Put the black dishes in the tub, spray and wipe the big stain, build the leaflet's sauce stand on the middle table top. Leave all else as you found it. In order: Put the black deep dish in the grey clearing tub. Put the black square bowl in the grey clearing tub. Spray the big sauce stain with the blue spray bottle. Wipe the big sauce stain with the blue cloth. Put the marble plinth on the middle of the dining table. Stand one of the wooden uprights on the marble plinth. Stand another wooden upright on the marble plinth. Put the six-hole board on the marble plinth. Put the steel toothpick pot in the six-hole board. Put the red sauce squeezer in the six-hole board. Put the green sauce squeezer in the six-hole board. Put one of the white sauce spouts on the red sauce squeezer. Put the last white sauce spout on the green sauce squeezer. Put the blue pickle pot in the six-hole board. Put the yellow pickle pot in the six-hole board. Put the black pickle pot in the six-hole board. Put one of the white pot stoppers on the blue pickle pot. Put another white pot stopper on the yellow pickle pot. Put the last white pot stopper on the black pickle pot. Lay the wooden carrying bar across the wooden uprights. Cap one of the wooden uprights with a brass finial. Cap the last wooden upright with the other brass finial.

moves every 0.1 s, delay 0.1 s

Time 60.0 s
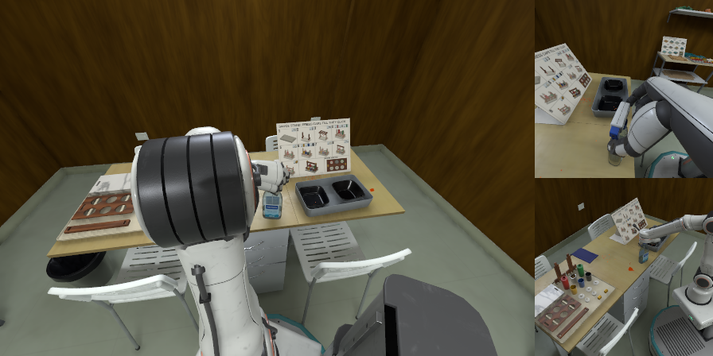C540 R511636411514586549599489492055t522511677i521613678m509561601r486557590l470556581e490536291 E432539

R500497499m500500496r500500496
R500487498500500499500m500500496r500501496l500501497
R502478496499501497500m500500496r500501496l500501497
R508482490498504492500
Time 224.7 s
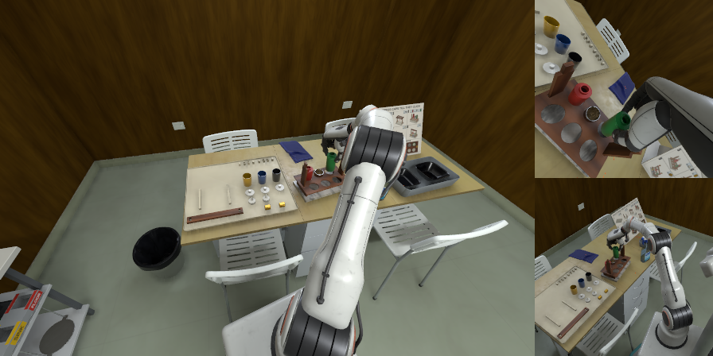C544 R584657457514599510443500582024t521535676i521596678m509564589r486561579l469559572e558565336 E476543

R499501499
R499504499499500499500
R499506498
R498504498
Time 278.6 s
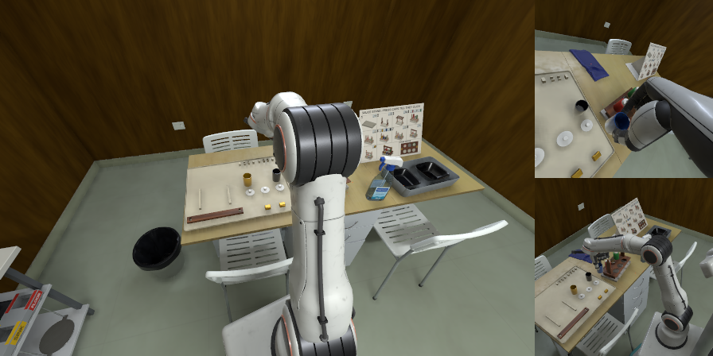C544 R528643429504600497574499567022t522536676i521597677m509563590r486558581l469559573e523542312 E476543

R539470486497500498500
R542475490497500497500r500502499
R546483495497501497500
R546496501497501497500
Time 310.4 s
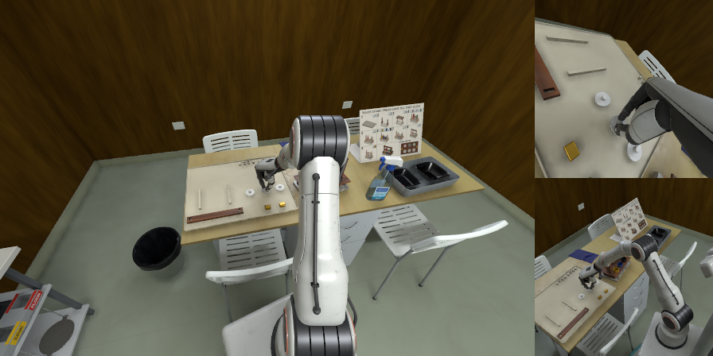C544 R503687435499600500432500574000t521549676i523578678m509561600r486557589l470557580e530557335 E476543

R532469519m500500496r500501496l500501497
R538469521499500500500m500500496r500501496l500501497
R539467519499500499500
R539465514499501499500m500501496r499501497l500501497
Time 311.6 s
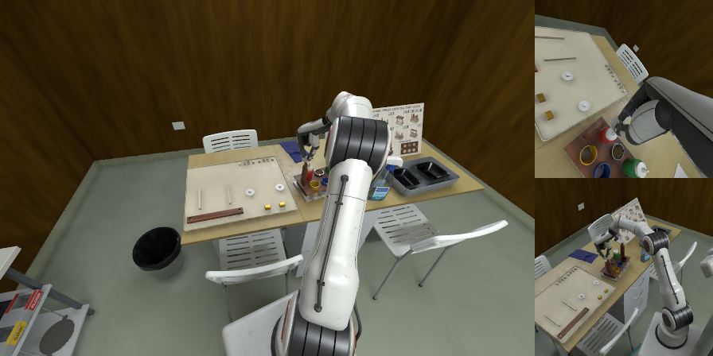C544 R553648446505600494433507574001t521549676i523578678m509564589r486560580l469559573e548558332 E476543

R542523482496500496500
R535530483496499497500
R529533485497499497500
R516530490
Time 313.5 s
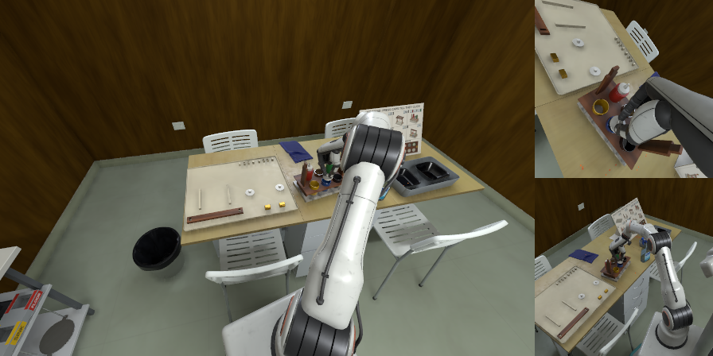C544 R577668437511598485433518572001t521549676i523578678m509564589r486560580l469559572e557565337 E476543

R498504501
R498500500
R498500500
R498501501501500501500
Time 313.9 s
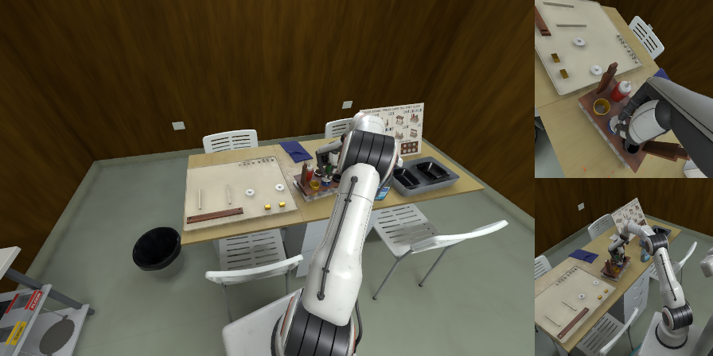C544 R576671438510597480433521571001t521549676i523578678m509564589r486560580l469559573e558570340 E476543

R498501500502500502500t503518494r499501499
R500500498504500503500
R501500497505500504500
R503500496506500505500
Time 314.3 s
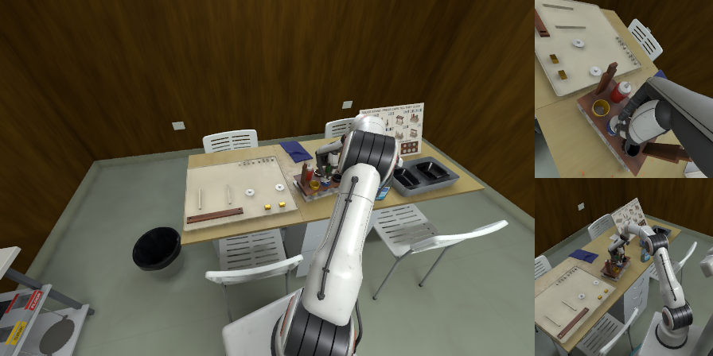C544 R576671438507598483432517572001t521549676i523578678m509564589r485561579l469559572e558569339 E476543

R503500495506500506500
R503500495505500505500
R503500495504500503500
R501500497502500502500
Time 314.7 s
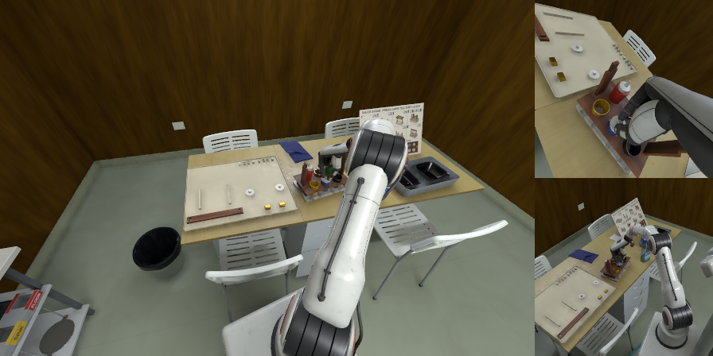C544 R577672438499600491431506573001t521549676i523578678m509564589r485561579l469559572e561568337 E476543

R500500498
hold
hold
R499504499
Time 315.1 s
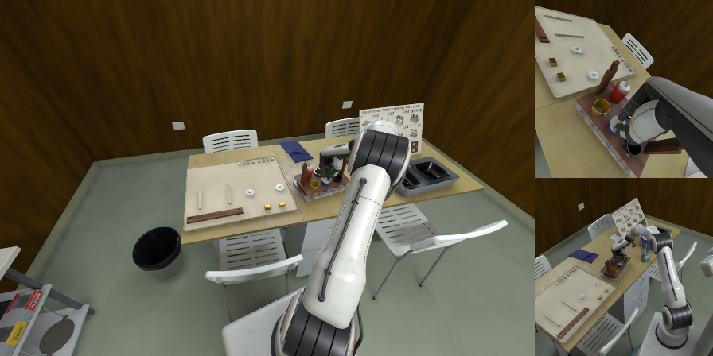C544 R577672437498600493431504573001t521549676i523578678m509564589r485561579l469559572e562567336 E476543

R499508499
R499513498
R499516498
R499516498
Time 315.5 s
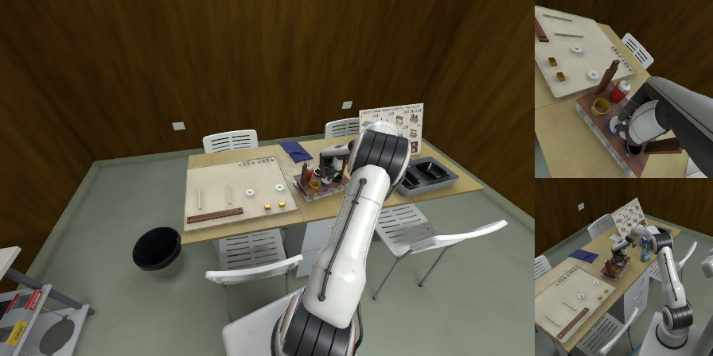C543 R577673438497600493432503573002t521547677i523576678m509564589r485561579l469559572e562568337 E476543

R499515498
R499510498
R499503498
R499495499
R499488499
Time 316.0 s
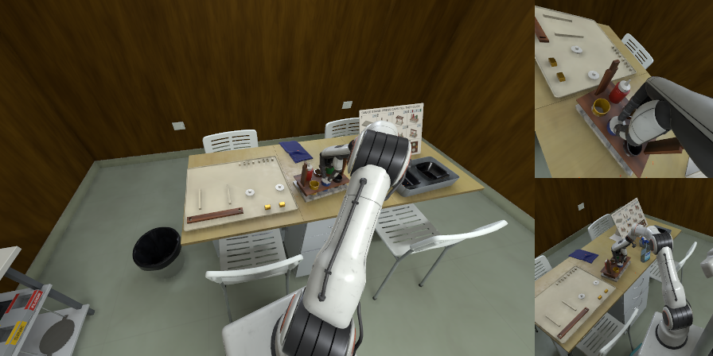C544 R577672437497600493431503573002t521547676i523577678m509564589r485561579l469559572e562568337 E476543

R499488499t501519495
hold
hold
R500499499
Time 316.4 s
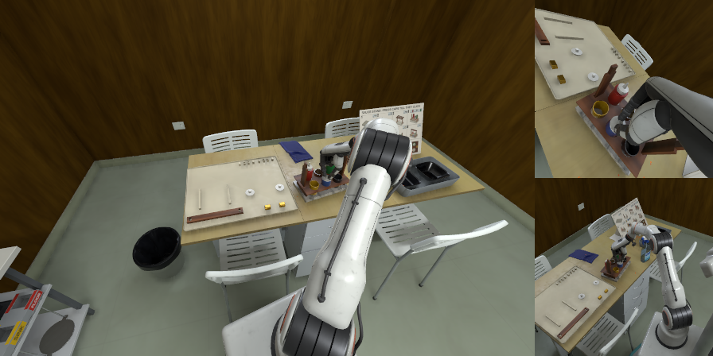C544 R577669437498600493431504573001t521548677i523577678m509564589r485561579l469559572e561566336 E476543

hold
hold
R499504499t501513496i502486495
R499509499t501505499i501495499
R499507498t500499500i500501500
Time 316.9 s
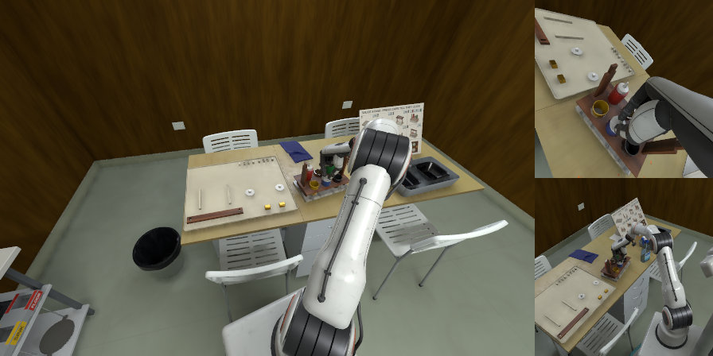C544 R577670437498600493431504573002t521548677i523578678m509564589r485561579l469559572e561567336 E476543

R500501499i500501500
Rt500498500i500502500
R500498499t500498500i500503500
R499487499t500495500i499508500m500499502r500499502l500499502
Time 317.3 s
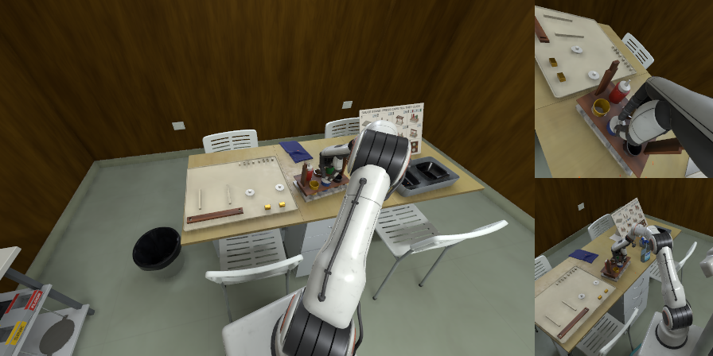C544 R577672437498600493431504573004t521546677i523579678m509564589r485561579l469559572e562568337 E476543

R497474500500501500500t500490499i498516499m500501505l500500504
R490465505500503501500m500499507r500497508l500499505
R481465511499505502500t501496500i499509500m500498511r500498505l501497508
R471468517497507503500r501496506
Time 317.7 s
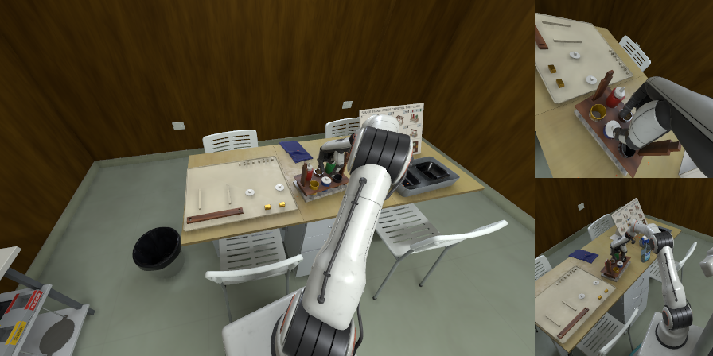C544 R575663438497600493433503574020t521537676i522593678m509564594r486559583l468559576e560564334 E476543

R464473519497509503500m500500503r501498505l501499503
R458479519498510503500t500501500m500500503l501500502
R456485517498510504500m500500503r500500503l501500502
R453494514498509504500r499501502
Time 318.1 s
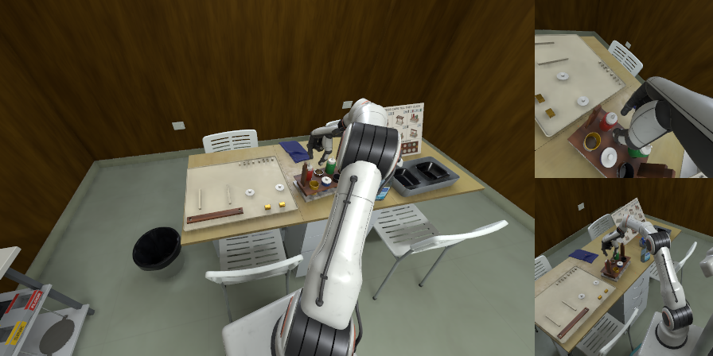C544 R560651446491599489443504582021t522537677i522596678m509562601r487556590l469556582e553562335 E476543

R453503511499509504500m499500502r499501502l500499502
R452511506499508504500r500501502
R453516501499507503500
R454520497500506502500m500500501l501500500
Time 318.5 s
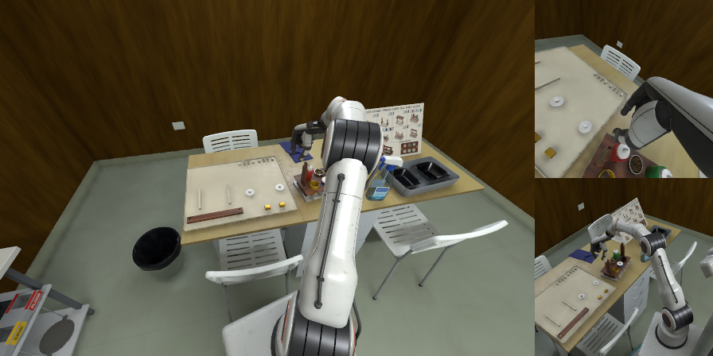C544 R539652451483598487454504589020t521537677i522596678m509562605r486557593l469555585e546561336 E476543

R456524493501505502500
R457527489501505502500
R459526487501504502500
R459526484501503502500
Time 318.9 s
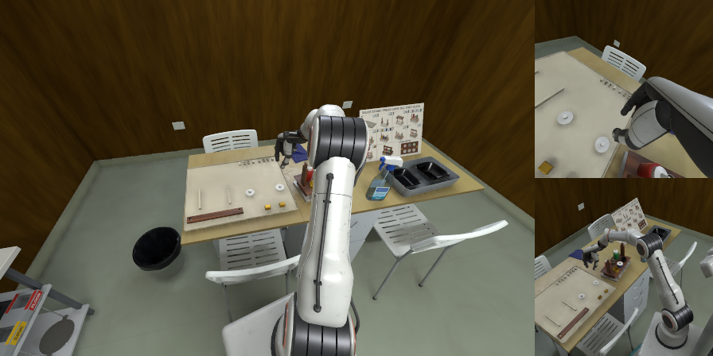C544 R519662449479597488462503592020t521537677i522596678m509561605r486557594l470555585e538558335 E476543

R461526482
R461524479501502501500
R461522477
R462519476501501501500
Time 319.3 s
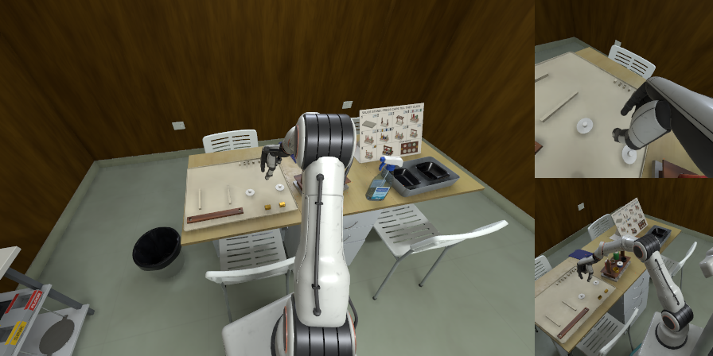C544 R501674442477597489465502594020t521537677i522596678m509561605r486557594l470555585e531556333 E476543

R465515477
R473510481502500501500
R482506486
R492503493
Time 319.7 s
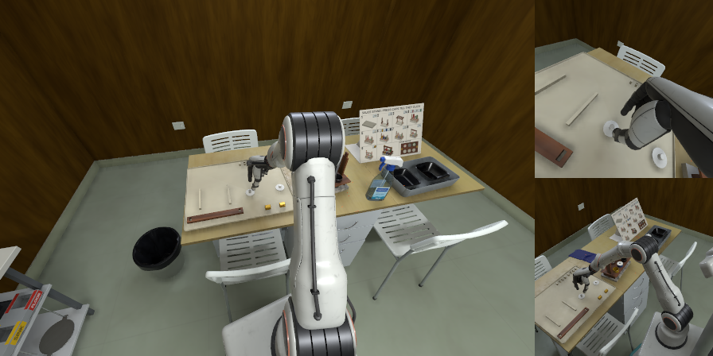C544 R486681433476597491466500594020t521537677i522596678m509561605r486557594l470555585e525554330 E476543

R498500498
hold
hold
hold
hold
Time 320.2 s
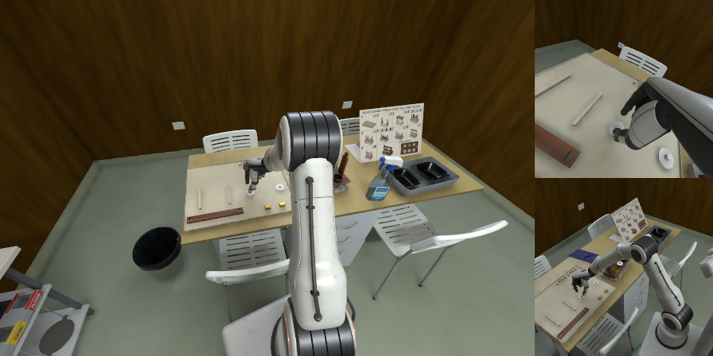C544 R484682431475597492466499594020t521537677i522596678m509561605r486557594l470555585e524554330 E476543

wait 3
R501508499t500505500i500495500
R502516499
R502518499t500505500i500494500
R502513499t500504500i500494500
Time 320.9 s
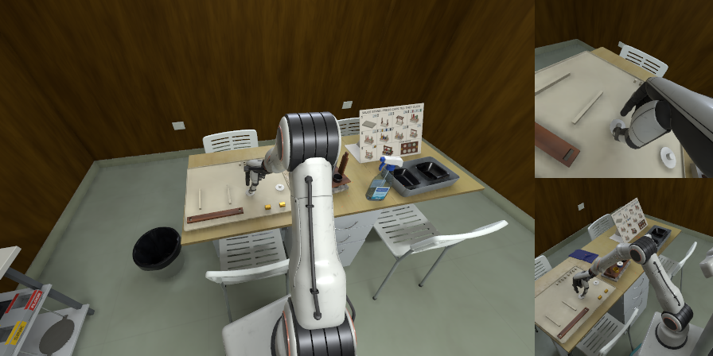C544 R484686431475597491466500594015t522541677i522593678m509561605r486557594l470555585e524555332 E476543

R501507498t500504500i501494500
Rt500504500i501494500
Rt500505500i501494500
Rt500503499i500495499m500500499
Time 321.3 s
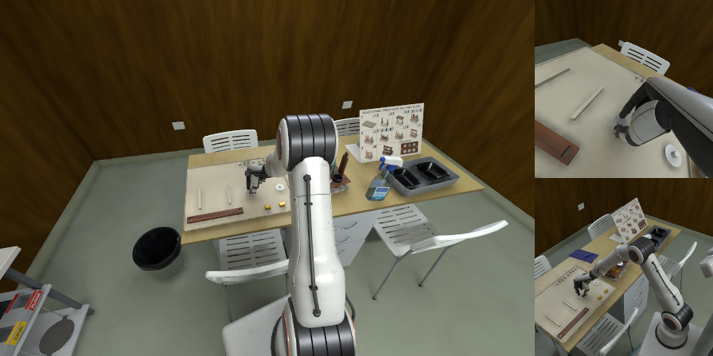C544 R485690431475596491466500594008t522545677i523587679m509562606r486557594l470555585e524557334 E476543

Rt501510497i501489496m500500496r499501497l500501497
Rt501516495i502483494m500499495r500500496l501500496
Rt502519494i503483493m500500495r500500496l501501496
Rm500500495r500500496l501501496
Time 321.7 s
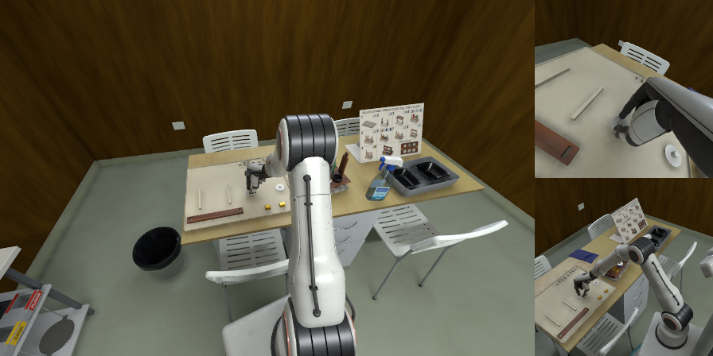C544 R485690431475597492466499594008t521544677i522585678m509562602r486557591l470556582e524557334 E476543

Rt502519494i502483494m500500495r500500496l501501496
R501497500m500500496r500501496
R502486499500501500500m500500496r500501496l500501497
R505473496499502500500m500500496r499501496l500501497
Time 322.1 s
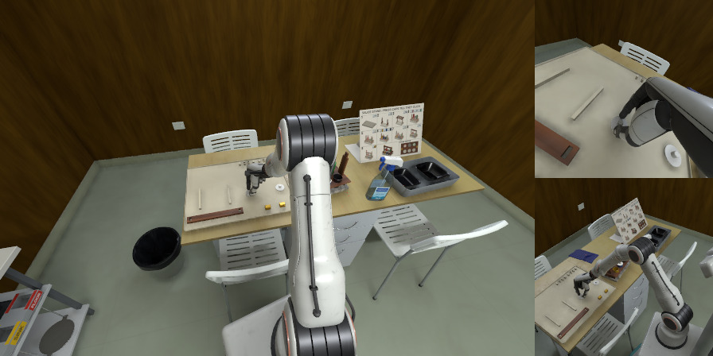C544 R485689431475597492466500594008t521544677i522586678m509562597r486557586l470557578e524557334 E476543

R516466488498504499500
R526466482496506499500m500500496r499501497l500501497
R533467478495507500500
R536470478495507499500m500501497r500502498l500501498
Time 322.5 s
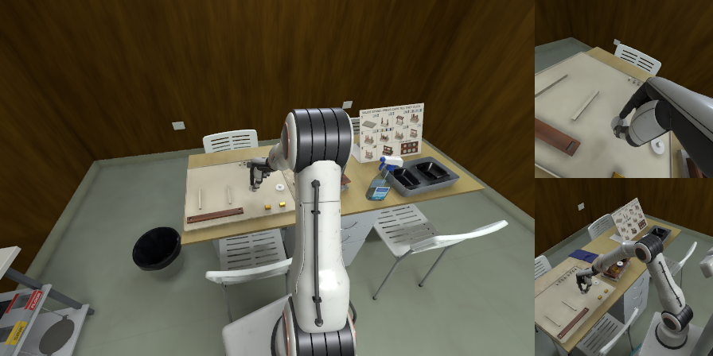C544 R491676427475596491472502596008t521545677i522586678m509562592r486558582l470558574e527549323 E476543

R539473478495507499500
R540475479495506499500
R543478481495505499500m500501499r499502499
R545481482496505499500
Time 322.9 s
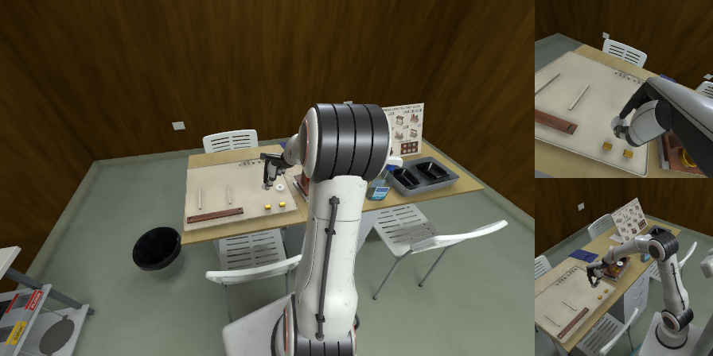C544 R507664418474596488483508598009t521545677i522586678m509563590r486560580l469559572e532541310 E476543

R548485485496505499500
R549488488496505499500
R550492493497506500500
R551495498497506500500
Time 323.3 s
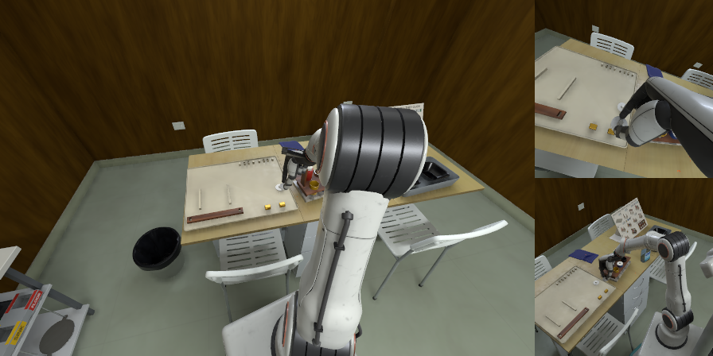C544 R528657411474595486491512599009t521545677i522586678m509564589r485561580l469559572e536538302 E476543

R551500506497506499500
R548504515498507498500
R542507525498509499500
R536509532499510499500
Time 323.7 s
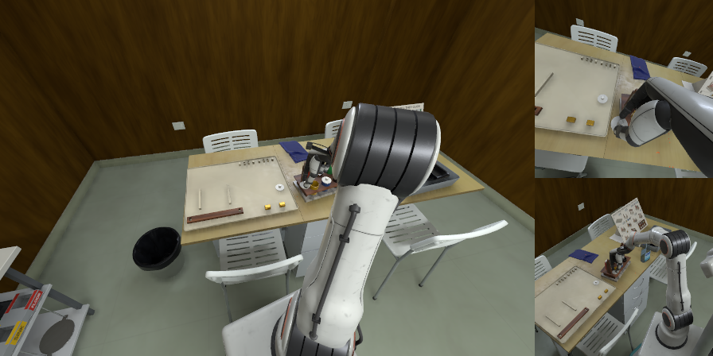C544 R550657414472595486502515599009t521545677i522586678m509564589r485561580l469559572e542540306 E476543

R528513536499509498500
R520515535500508498500
R510517522500506498500
R503517508
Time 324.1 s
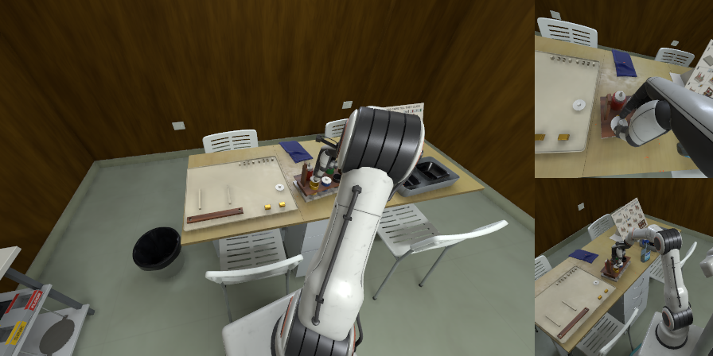C544 R562662429471595487515518597009t521545677i522586678m509564589r485561580l469559572e548548319 E476543

R500511501
hold
hold
R499498499501500500500
